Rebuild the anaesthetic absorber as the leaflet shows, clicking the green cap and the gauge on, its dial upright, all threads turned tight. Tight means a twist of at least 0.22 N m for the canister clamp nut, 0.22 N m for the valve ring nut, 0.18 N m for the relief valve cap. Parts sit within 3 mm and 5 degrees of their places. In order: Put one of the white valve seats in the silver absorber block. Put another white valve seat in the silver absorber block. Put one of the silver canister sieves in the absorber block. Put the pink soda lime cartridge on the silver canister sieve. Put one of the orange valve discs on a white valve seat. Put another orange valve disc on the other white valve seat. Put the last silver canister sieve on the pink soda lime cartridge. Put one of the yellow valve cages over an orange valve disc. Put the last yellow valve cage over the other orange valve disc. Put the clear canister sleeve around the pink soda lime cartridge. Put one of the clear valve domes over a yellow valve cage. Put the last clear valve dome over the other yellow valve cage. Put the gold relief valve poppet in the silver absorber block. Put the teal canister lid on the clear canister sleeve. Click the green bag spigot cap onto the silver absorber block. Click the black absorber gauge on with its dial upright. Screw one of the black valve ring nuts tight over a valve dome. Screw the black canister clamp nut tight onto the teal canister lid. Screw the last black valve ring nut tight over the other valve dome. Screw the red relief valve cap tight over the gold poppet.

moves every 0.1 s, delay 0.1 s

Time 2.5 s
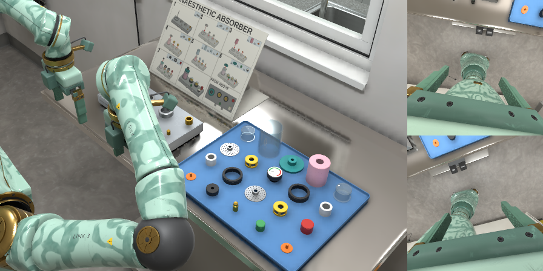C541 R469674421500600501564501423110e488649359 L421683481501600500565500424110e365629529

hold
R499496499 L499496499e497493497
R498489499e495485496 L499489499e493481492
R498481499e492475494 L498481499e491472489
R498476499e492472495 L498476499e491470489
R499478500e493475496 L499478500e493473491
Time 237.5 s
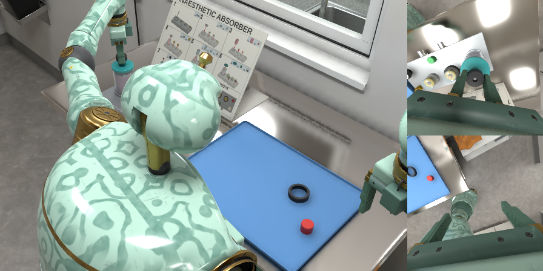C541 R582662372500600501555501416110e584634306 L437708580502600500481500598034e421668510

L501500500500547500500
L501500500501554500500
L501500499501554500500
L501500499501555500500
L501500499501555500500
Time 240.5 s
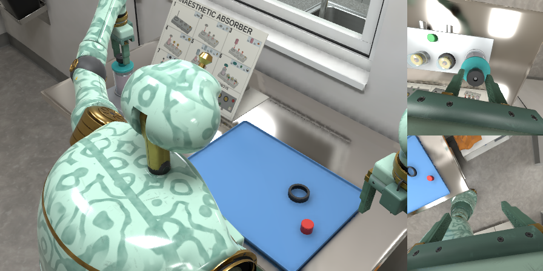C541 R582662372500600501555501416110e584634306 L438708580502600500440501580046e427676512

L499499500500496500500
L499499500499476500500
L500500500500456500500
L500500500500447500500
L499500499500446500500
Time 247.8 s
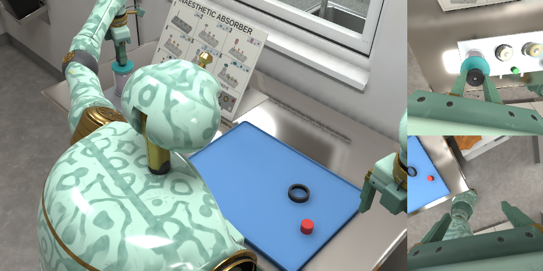C541 R582662372500600501555501416110e584634306 L437708580502600500542499409035e423671511

hold
hold
L499498500
L499488500
L502478498500500500529
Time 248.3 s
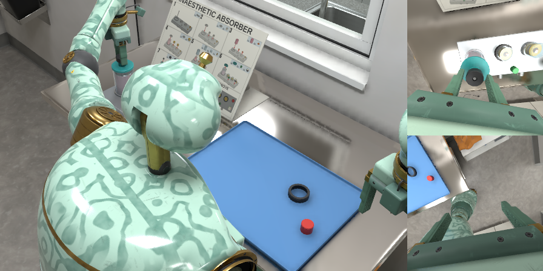C541 R582662372500600501555501416110e584634306 L437706580502600500541499409047e423671511

L513475490500497500500
L524479480500494500500
L532491472500492500500
L538502467500490500500
L541509465499489500500
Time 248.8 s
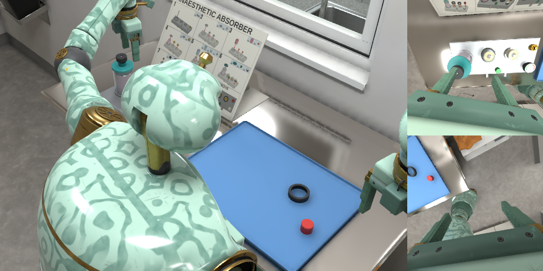C541 R582662372500600501555501416110e584634306 L451698569501600501552501414076e416668508

L541512465498490499500
L541513465499490499500
L541512465499489499500
L541512465499489499500
L541512466499490499500
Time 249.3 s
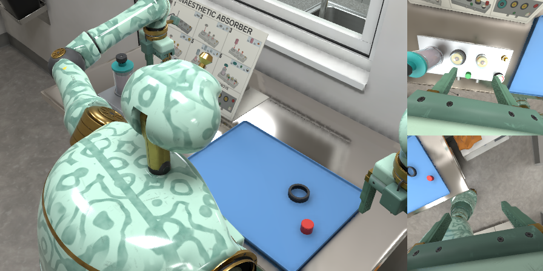C541 R582662372500600501555501416110e584634306 L473704550501600501568500426076e416669508

L541513465499490499500
L541513465499489499500
L541512466499489500500
L541512466499490500500
L541512465500490499500
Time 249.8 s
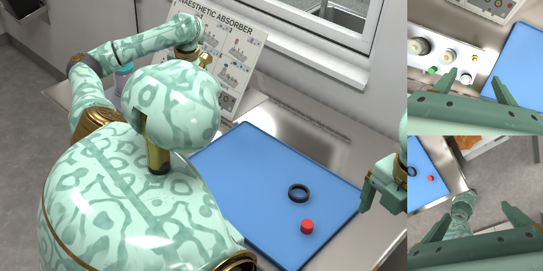C541 R582662372500600501555501416110e584634306 L496711531501600500581500441076e428675512

L541512466500490499500
L541512466500490499500
L540512466499490500500
L540512466499490500500
L540511466500490499500e540512498
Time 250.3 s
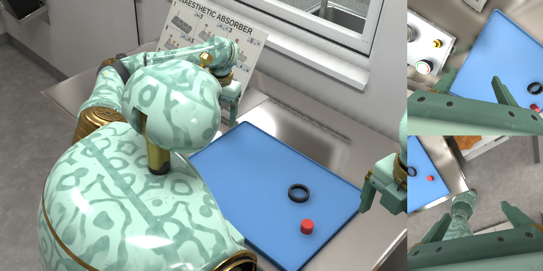C541 R582662372500600501555501416110e584634306 L519718513500600500591500458076e447680514

L540511466500489499500e541512495
L540512467500489499500e542510493
L540512467500490499500e542508491
L540512466500490499500e543507488
L540511466500490499500e542507485
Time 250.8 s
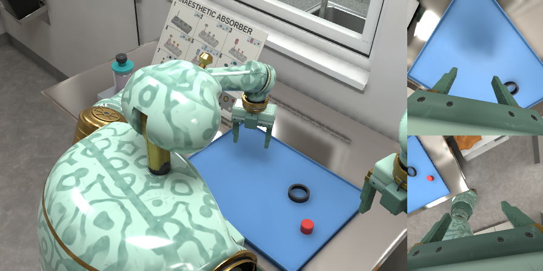C541 R582662372500600501555501416110e584634306 L541725494500600500597500477076e471685510

L540513466500490499500e542507481
L540514467500490499500e541508478
L539515468500490499500e539508475
L536517470500490499500e535509474
L532518474500491499500e530509474
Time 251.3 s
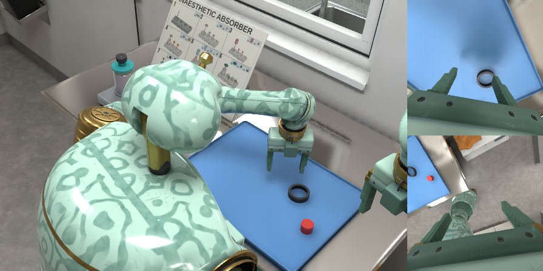C541 R582662372500600501555501416110e584634306 L563733476500600500600500497076e494689497

L522516482500495499500e519510480
L511513491500498499500
L503508497
L500502500
hold
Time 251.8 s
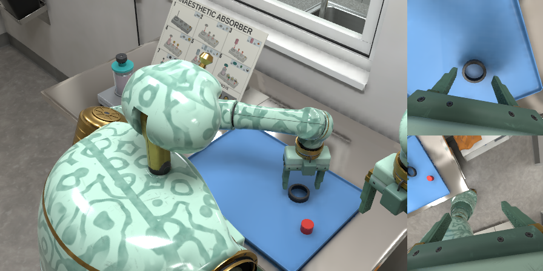C541 R582662372500600501555501416110e584634306 L569739471500600500600500502076e499692491

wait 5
L499499500
hold
hold
hold
L499509500
L498517499
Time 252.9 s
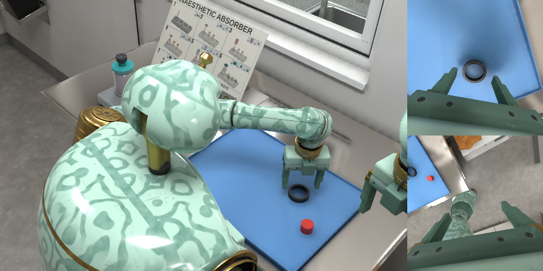C541 R582662372500600501555501416110e584634306 L569740471501600500600499502076e499693491

L498517499
L500512499
L500507499
hold
hold
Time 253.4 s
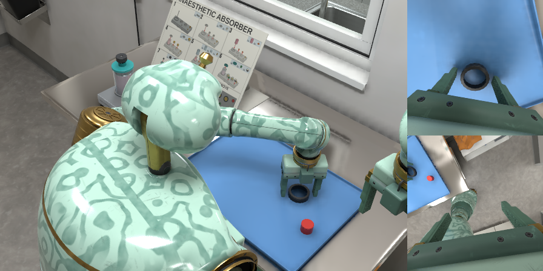C541 R582662372500600501555501416110e584634306 L569746470500600500600500502076e498697490

L499499500500500500469
hold
hold
hold
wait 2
L496489504
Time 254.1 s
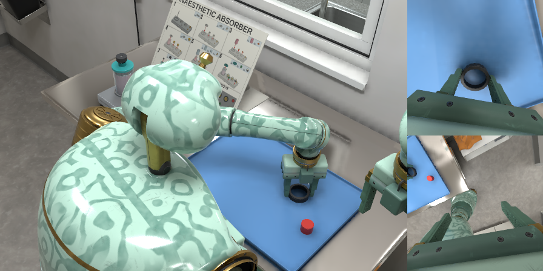C541 R582662372500600501555501416110e584634306 L569746470500600500600500502057e498697490

L489479509500499499500
L477475518500494500500
L467476527500488501500
L461480532499485501500
L458484534499485501500e458489527
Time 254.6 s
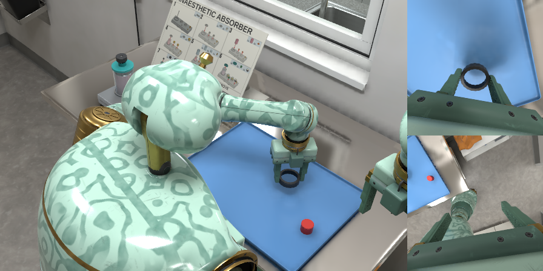C541 R582662372500600501555501416110e584634306 L558735480502600500599498514057e485689503

L457488534500485501500e457491522
L458490534500484501500e456490519
L457490535500484501500e455484517
L457491535500485501500e454479515
L457492534500485501500e454478511
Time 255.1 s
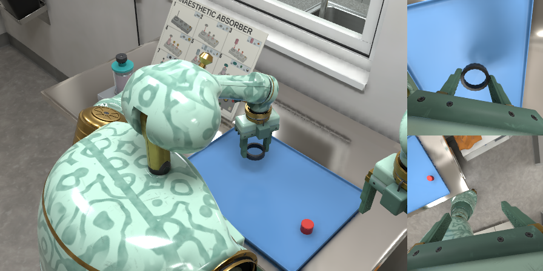C541 R582662372500600501555501416110e584634306 L535729499502600500591499542057e460682513

L457491534499485501500e454481507
L458491534499485500500
L458491535500485500500
L458491534500485501500
L457491534500485501500
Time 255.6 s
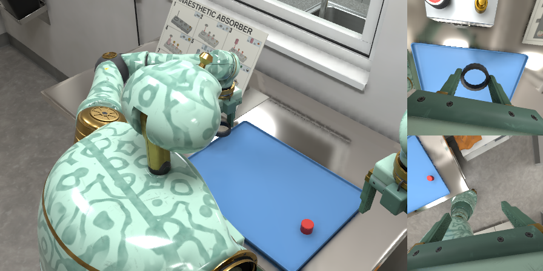C541 R582662372500600501555501416110e584634306 L511724518502600500575499566057e436673514

L458491534500485501500
L458492534500485501500
L458493535501485500500
L458494534501485500500
L459496533500485501500
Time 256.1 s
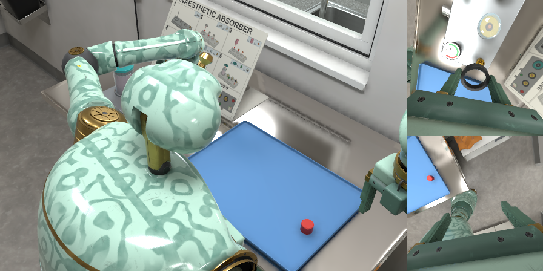C541 R582662372500600501555501416110e584634306 L488720537502600500553499585057e418668509

L462500531500487501500
L473507522501491500500
L485511512501496500500
L494507505
hold
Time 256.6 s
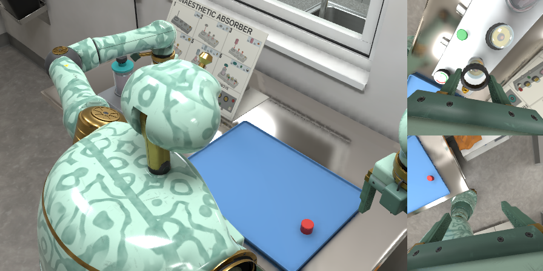C541 R582662372500600501555501416110e584634306 L473723549501600500538500592057e413667507

hold
L500500499
hold
L500501499
L500502499
L500503499
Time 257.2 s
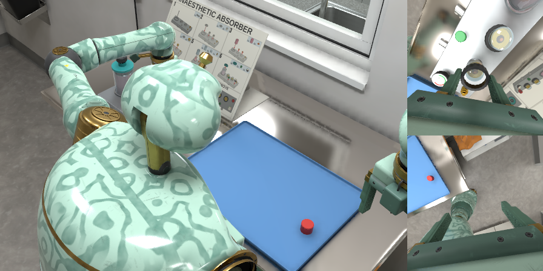C541 R582662372500600501555501416110e584634306 L473724549501600500538500592057e413667507

L499504499
L499505499
L500505500
L500505500
L500505500
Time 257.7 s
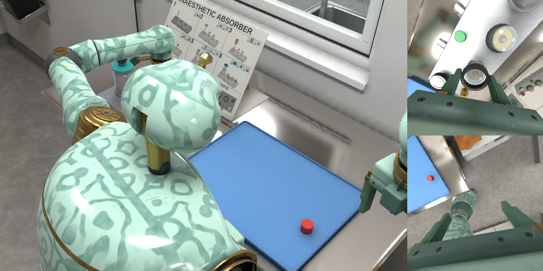C541 R582662372500600501555501416110e584634306 L473727549501600500538500592057e413667507

L500505500
L500505499
L499505499
L499505500
L500505500
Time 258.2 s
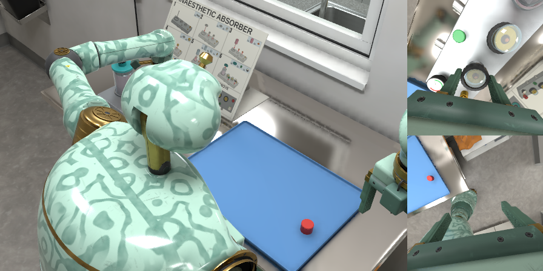C541 R582662372500600501555501416110e584634306 L473730549501600500538500592057e413668507

L500505500
L500505500
L500505499
L500505499
L500505500
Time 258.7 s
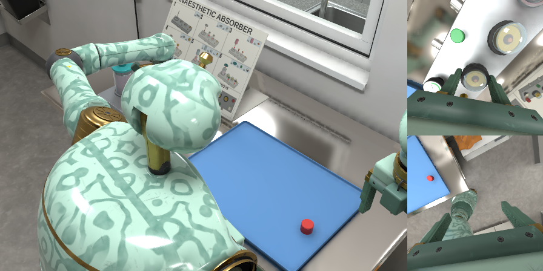C541 R582662372500600501555501416110e584634306 L473733549501600500538500592057e414668507

L500505500
L499505500
L499505500
hold
hold
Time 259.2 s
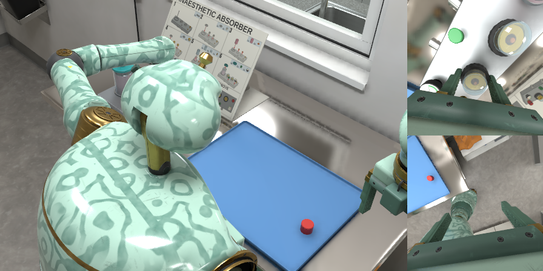C541 R582662371500600501555501416110e584634306 L473735549501600500538500592057e414669507

L500503499500522500500
L500503499500545500500
L500502499500552500500
L500502499500553500500
L500502499499554499500
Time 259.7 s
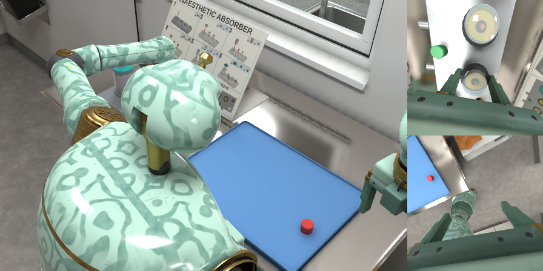C541 R582662372500600501555501416110e584634306 L474735549501600500590499543057e414669507

L499502499499554500500
L499502499500554500500
L499501499500553500500
L499501499500553500500
L499501499500553500500
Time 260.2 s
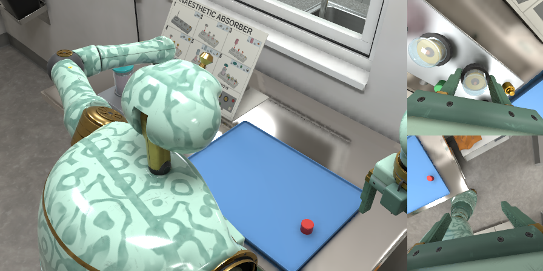C541 R582662372500600501555501416110e584634306 L474735549501600500584499446057e414669507

L499501499499553500500
L499501499499554500500
L498501499499554500500
L498501499499553500500
L498501499499553500500
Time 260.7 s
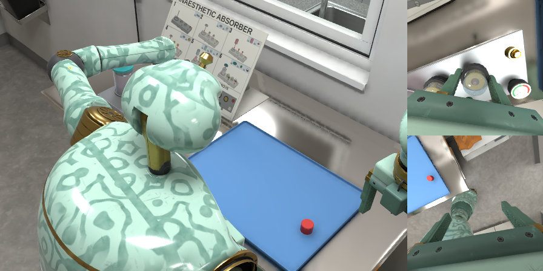C541 R582662372500600501555501416110e584634306 L474735549501600500499500400057e414670507

L498500500499553500500
L498500500499553500500
L498501500500554500500
L498501500500553500500
L498500500500553501500
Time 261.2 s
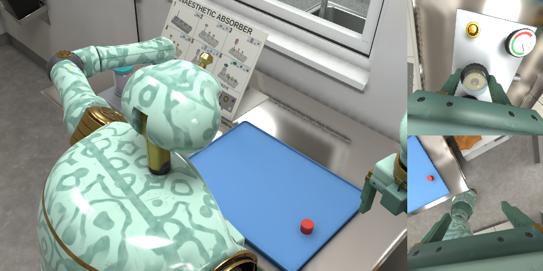C541 R582662372500600501555501416110e584634306 L474735549502600500415502447057e414670507

L499500500500553500500
L499500501500553500500e500497501
L499500501500553500500
L499500501500553500500
L499500501500553500500
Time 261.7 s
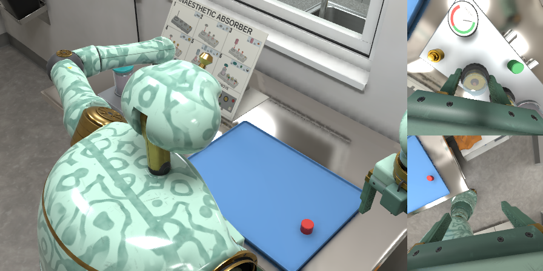C541 R582662372500600501555501416110e584634306 L474735549501600500410501544057e414669507

L499500500500550500500
L499500500500538500500
L500500500500525500500
L500500500500518500500
L500500500500517500500
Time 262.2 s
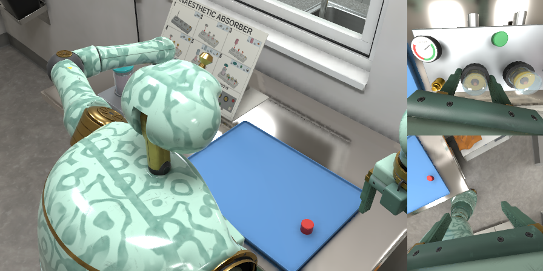C541 R582662372500600501555501416110e584634306 L473735549501600500456501590057e414670507

L500500500500518500500
L500500500500516500511
L500500500500510500500
hold
hold
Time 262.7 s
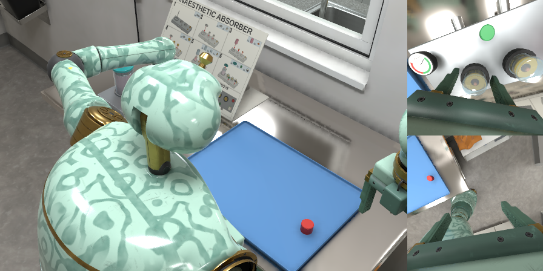C541 R582662372500600501555501416110e584634306 L473735549501600500477501597068e414670507

L500500500500496500500
L500500500500476500500
L499500500500456500500
L499499499500447500500
L500499499500446500500
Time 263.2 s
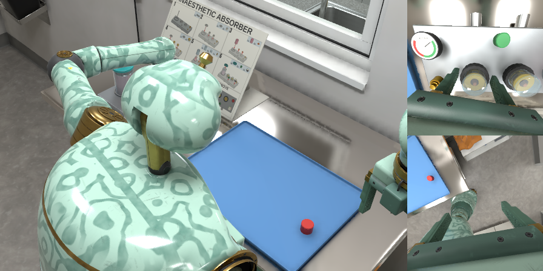C541 R582662372500600501555501416110e584634306 L473735549501600499429501571068e414670507

L500500500500446500500
L500500500500445500500
L500500500500445501500
L500499500500446501500
L500499500500446500500
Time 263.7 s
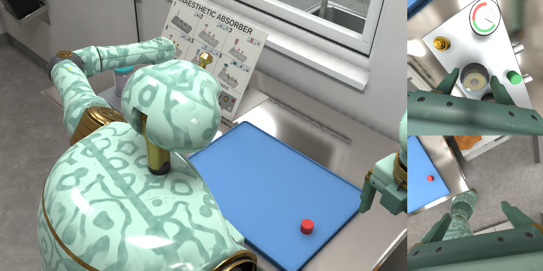C541 R582662372500600501555501416110e584634306 L474735549501600499403501475068e414670507

L499500499500446500500
L499500499500446501500
L500500500500446501500
L500499500500445500500
L500499500500445500500
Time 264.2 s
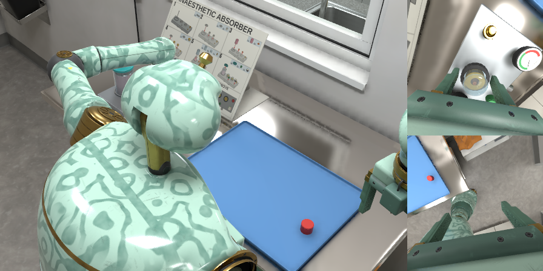C541 R582662372500600501555501416110e584634306 L473735549501600500473500404068e414670507

L500500499500446500500
L500500499500446500500
L499500500500446500500
L500499500500446500500
L500499500500445500500
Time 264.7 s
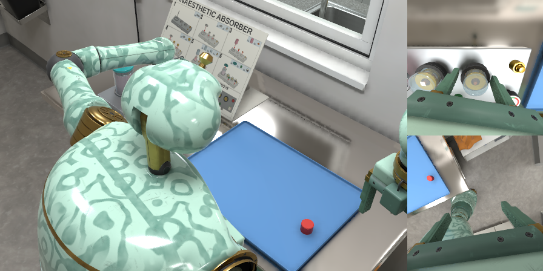C541 R582662372500600501555501416110e584634306 L473735549502600500570499428068e414670507

L500500500500446500500
L500500500500446500500e500497501
L500500499499446500500
L500499500500446500500
L499500500500446501500
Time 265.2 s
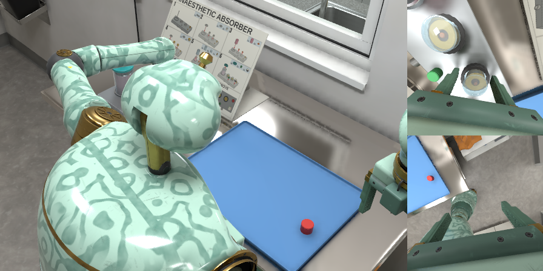C541 R582662372500600501555501416110e584634306 L473735549501600500597499523068e414669507

L500499499500445500500
L500499499500446500500
L500499500500445500500
L500500500500449500500
L500500500500469500500
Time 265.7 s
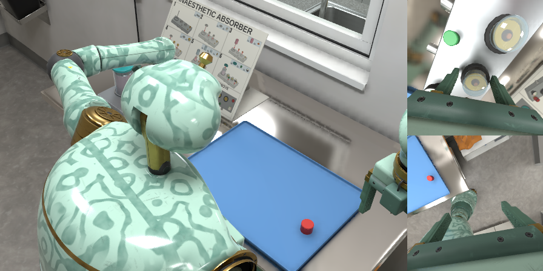C541 R582662372500600501555501416110e584634306 L473735549501600499531500595068e414669507

L500499500500490500500
hold
L500499499500500500477
hold
L499500500
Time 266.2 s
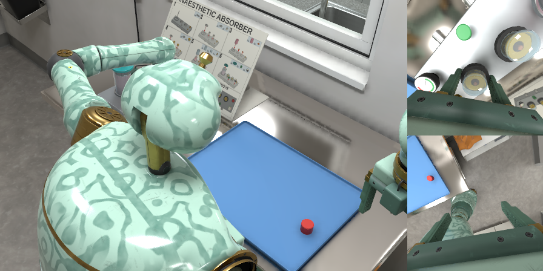C541 R582662372500600501555501416110e584634306 L474735549501600499522500598057e414669507

hold
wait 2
L499500500500523500500
L499500500500547500500
L499500500500554499500
L499500499500554499500
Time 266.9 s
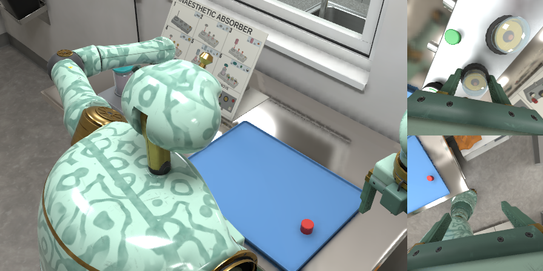C541 R582662372500600501555501416110e584634306 L474735549501600499562500578057e414669507

L499500499500554500500
L499500499500554499500
L499500499500554499500
L499500499500554499500
L499500499500554499500
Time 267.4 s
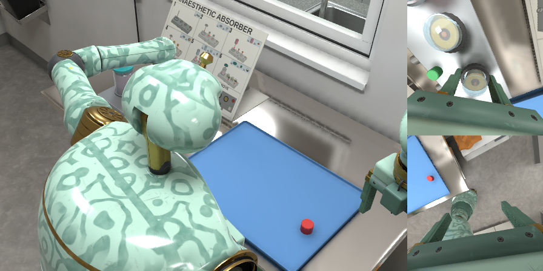C541 R582662372500600501555501416110e584634306 L474735549501600499599499486057e414670507

L499500499500555499500
L499500499500555499500
L499500499500554499500
L499500499499554499500
L499500499499554500500e500497501
